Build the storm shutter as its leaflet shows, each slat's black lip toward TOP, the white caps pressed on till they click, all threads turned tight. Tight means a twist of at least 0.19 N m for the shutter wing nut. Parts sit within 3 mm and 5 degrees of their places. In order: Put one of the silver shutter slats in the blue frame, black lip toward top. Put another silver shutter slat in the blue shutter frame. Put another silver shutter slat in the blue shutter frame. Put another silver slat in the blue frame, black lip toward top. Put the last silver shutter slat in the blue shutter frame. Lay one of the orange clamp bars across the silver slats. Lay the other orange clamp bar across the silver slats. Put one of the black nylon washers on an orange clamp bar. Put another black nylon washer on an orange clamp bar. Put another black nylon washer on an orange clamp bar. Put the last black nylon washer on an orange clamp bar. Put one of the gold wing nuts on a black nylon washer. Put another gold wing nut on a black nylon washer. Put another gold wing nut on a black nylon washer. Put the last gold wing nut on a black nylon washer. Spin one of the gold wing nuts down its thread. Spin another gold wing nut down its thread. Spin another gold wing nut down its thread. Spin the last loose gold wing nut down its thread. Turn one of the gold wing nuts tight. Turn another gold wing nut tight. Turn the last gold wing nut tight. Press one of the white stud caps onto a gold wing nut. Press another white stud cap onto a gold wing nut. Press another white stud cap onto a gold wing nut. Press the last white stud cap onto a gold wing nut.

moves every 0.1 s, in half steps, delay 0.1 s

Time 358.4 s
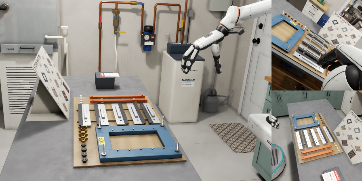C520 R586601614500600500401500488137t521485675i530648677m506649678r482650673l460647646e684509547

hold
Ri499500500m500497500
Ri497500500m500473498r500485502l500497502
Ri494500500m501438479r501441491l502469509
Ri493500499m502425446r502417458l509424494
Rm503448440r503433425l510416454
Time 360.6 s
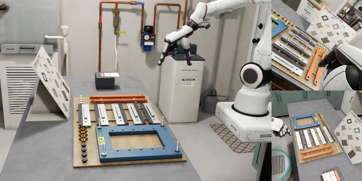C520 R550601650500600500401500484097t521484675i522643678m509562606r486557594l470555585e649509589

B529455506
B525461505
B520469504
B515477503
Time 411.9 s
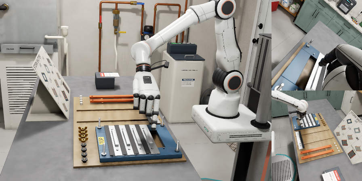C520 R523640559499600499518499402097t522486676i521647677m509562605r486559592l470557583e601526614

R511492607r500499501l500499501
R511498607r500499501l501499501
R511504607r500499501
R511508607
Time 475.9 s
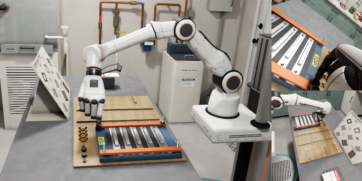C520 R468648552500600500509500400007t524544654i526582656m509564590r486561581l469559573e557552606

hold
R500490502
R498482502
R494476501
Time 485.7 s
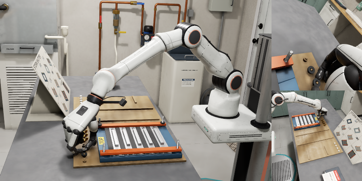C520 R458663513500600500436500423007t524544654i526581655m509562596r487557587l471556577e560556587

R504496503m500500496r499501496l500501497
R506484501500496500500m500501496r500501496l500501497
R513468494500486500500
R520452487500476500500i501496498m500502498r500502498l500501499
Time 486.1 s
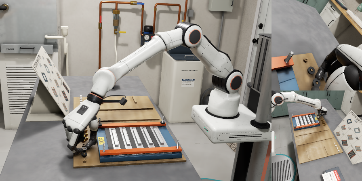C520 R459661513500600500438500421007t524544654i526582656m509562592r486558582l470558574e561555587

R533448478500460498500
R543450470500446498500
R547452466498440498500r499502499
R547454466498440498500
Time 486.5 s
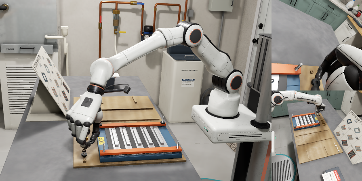C520 R468649506499600500473500404008t524544654i526582656m509564590r486560581l469559573e561555587

R543460470498444498500
R538472475501454496500
R524486485501472496500
R513496494499484496500
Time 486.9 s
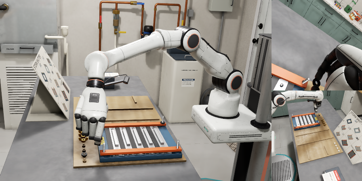C520 R475643500499600500505500400008t524544654i526582656m509564590r486561581l469559573e559559584

hold
hold
hold
hold
R510502503
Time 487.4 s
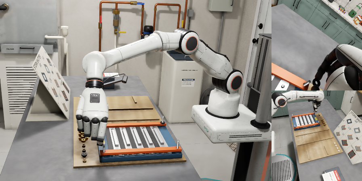C520 R476643499500600500509500400008t524544654i526582656m509564590r486561581l469559573e557562583

R518506504
R520508505
R516510504
R508510499
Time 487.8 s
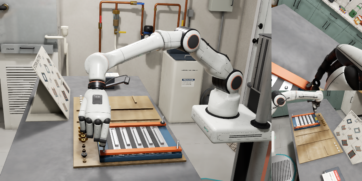C520 R478645500500600500509500400008t524544654i526582656m509564590r486561581l469559573e559559584

R503506496
R498504498
R500506500
R500506500
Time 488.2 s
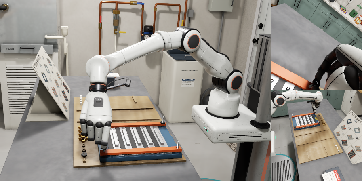C520 R479647499500600500509500400008t524544654i526582656m509564590r486561581l469559573e558560583

R502506500
R502502502
hold
hold
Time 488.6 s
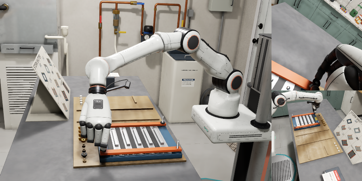C520 R479649499500600500509500400008t524544654i526581656m509564590r486561581l469559573e558561583

R502504502
R502510502
R502516502
R502518502
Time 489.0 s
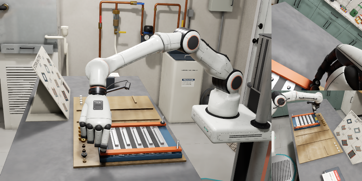C520 R479651499500600500509500400008t524544654i526581656m509564590r486561581l469559573e558561583

R502514502
R502506502
R502500502
hold
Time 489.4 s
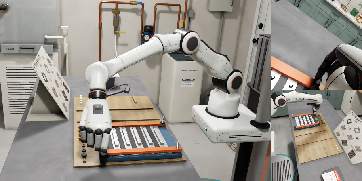C520 R479653499500600500509500400008t524544654i526581656m509564590r486561581l469559573e558562583

hold
Rt500502500i500498500
Rt500501500i500499500
Rt500499500i500501500
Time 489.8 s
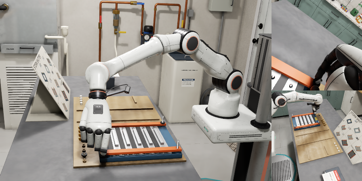C520 R479653499500600500509500400008t524543655i526581656m509564590r486561581l469559573e558562583

Rt500498499i500502499
Rt500498499i500502499
Rt500497500i499503500
Rt500496500i499508500m500499506r500499502l500499502
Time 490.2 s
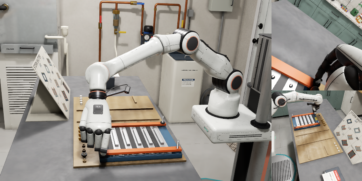C520 R479654499500600500509500400012t524541654i526584655m509564590r486561581l469559573e558562583

Rt500499501i499508501m500498510r500500505l500499505
Rt500501500m500498510r500498505l500498504
Rm500499508r500499503l502496505
R502492502r500497506l501498505
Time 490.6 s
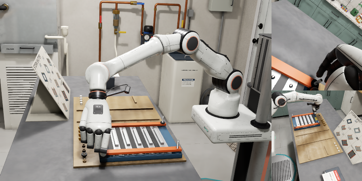C520 R479654499500600500509500400016t524540654i525592656m509561601r486559586l469557578e558562583

R502484502m500500503l501499504
R500472502r500498504
R495458503500504500500r500500503l501500502
R485460506500516500500t500501500
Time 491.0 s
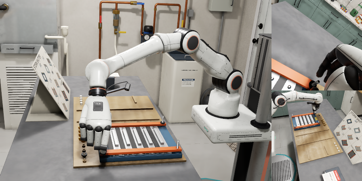C520 R479650499500600500509500400016t524540654i525592657m509561605r486556591l470555583e558561583

R470476512500530500500r500501502l500501502
R453500518500542500500l500501501
R439514520500554502500
R436522521500556502500
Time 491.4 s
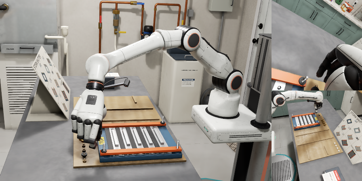C520 R468647502501600500477500403015t524541654i525592657m509561605r486557594l470556585e559558585

R447524519500548502500
R460522515499536504500
R479516509499520504500
R493510505501508504500
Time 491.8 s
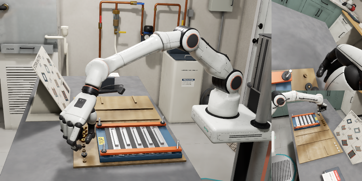C520 R460652504502600500452500412015t524541654i525592657m509561605r486557594l470556585e558559585

hold
hold
hold
hold
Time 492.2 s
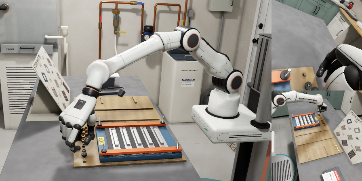C520 R459653505500600500451500413015t524541654i525592657m509561605r486557594l470556585e558559585

R502504502
R504510501
R506520501
R506526499
R504526501498502500500
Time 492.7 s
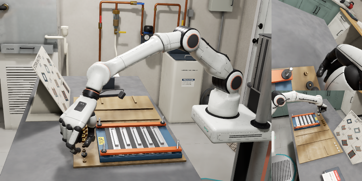C520 R460656504500600500451500413015t524541654i525592657m509561605r486557594l470556585e558559584

R504524501
R502520502
R502516502
R502510502
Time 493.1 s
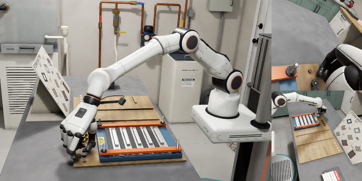C520 R460662504501600500450500413015t524541654i525592657m509561605r486557594l470556585e557561584

R502504502
hold
R504504503i499501501
Rt500504500i500496501
hold
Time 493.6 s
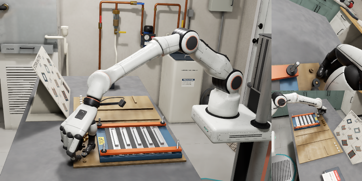C520 R460663504500600499450499413014t524541654i525592656m509561605r486557594l470556585e557561584

R503504505t500504500
Rt500498500i500496501
Ri500496501
Ri500496501
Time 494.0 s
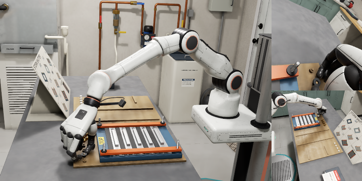C520 R460663504500600499450499413010t524543654i525587656m509561605r486557594l470556585e557561584

Ri500496500
Ri500496500
Ri500496501
Ri500496501
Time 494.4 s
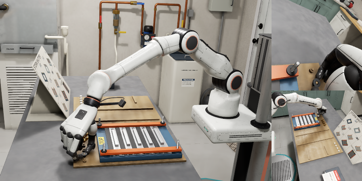C520 R460663504500600499450499413009t524542654i526582656m509561605r486557594l470556585e557561584

Rt501503500i500501501
Rt501506499i500499499m500501498r500500497l501500497
Rt500507498m500500495r500500496l501501496
Rt500506499i500497499r500500496
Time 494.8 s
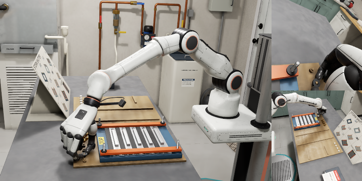C520 R460663504500600499450500413008t524543654i526582656m509562604r486557593l470556584e557561584

Rm500500495r500500496l501501496
Rm500500496r500500496
Rm500500496r500501496l500501497
Rm500500496r500501496l500501497
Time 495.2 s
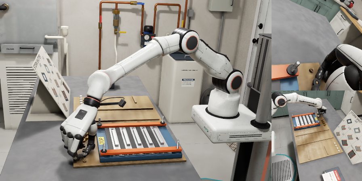C520 R460663504500600500450500413006t524545654i526582656m509562598r486557587l470557579e557561584

Rm500500496r500501496l500501497
R502498502m500501496r500501496l500501497
R504490503
R510472499500498500500m500502498r499502498l500501498
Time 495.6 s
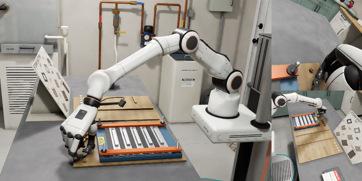C520 R460663504500600500450500413006t524545655i526582656m509562592r486559582l469559574e557561584

R521446495500494500500
R536430491500488500500
R552426487500482500500
R569426485502480500500
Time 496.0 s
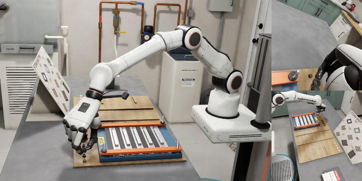C520 R465651502500600499456499410007t524545655i526582656m509564590r486560581l469559573e563554585

R581432487502478500500
R588444494500478498500
R597458499501476496500
R600474506501476496500
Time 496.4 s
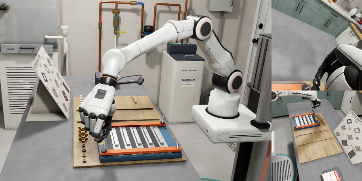C520 R483638500499600500471499404007t524545655i526582656m509564590r486560581l469559573e574543589

R604488510500478498500
R607498515501480496500
R609504517501480496500
R606510521501480496500
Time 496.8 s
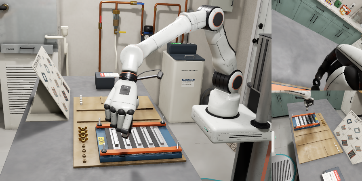C520 R502635501499600500484499401007t524545655i526582656m509564590r486560581l469559573e584536593

R604512524501482496500
R603514526503482496500
R605514529502482498500
R597516530500484498500
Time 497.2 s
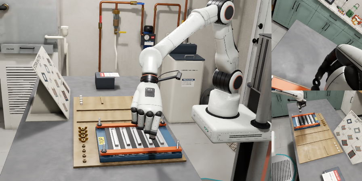C520 R525638506499600500498500400007t524545655i526582656m509564590r486560581l469559573e595530599

R583518526501488496500
R562520521501490496500
R539516513
R517508506
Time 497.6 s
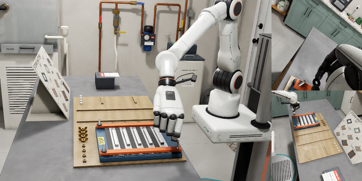C520 R543642511499600499508499400007t524545655i526582656m509564590r486560581l469559573e604526604

R506504503
R500500502500498498500
hold
hold
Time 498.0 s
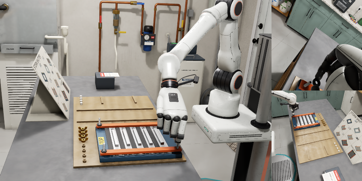C520 R545643511500600500509500400007t524545655i526582656m509564590r486560581l469559573e604526604

R509504505
R517508508
R517510506
R510508503
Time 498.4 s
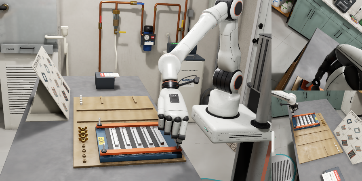C520 R547645512500600500509500400007t524545655i526582656m509564590r486560581l469559573e605526605

R504508501
R500506498
R498506498
R498506500
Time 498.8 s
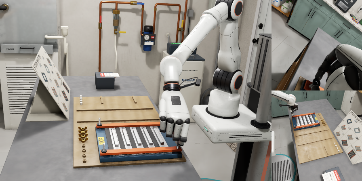C520 R548647512500600500509500400007t524545655i526582656m509564590r486560581l469559573e604526604

R500506500
R500504502
R500502502
hold
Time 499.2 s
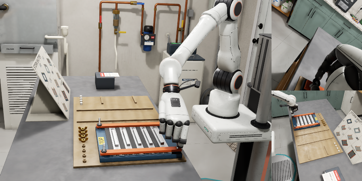C520 R547648512500600500509500400007t524545655i526582656m509564590r486560581l469559573e603526603

hold
R502504502
R500510502
R500518500
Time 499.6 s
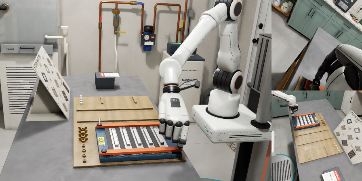C520 R547649512500600500509500400007t524545655i526582656m509564590r486560581l469559573e603527603

R500520502
R502516502
R500508502
hold
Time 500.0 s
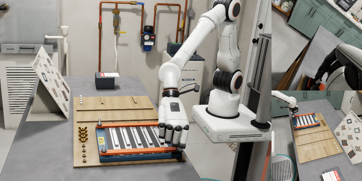C520 R547653512500600500509500400007t524545655i526582656m509564590r486560581l469559573e601527601

R500502502
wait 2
Rt500502499i500498499
Rt500500501i500499500
Rt500499500i500501500
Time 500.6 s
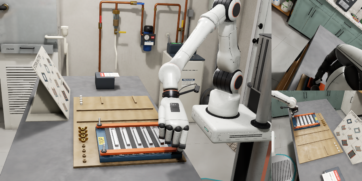C520 R547653511500600500509500400008t524544654i526582656m509564590r486560581l469559573e601527601

Rt500498500i500502500
Rt500498499i500503500
Rt500497499i499503500
R502498502t500495500i499509500m500499505r500499502l501498503
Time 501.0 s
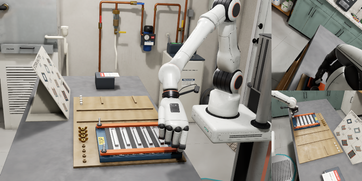C520 R547653511500600500509500400011t524542654i526585656m509564590r486560581l469559573e601527601

Rt500498500i499507500m500498510r501496505l500499505
Rt500501501i499505501m500498510r500498508l500499505
Rt500502500m499500508l500499505
R502492502m499500505r500499504
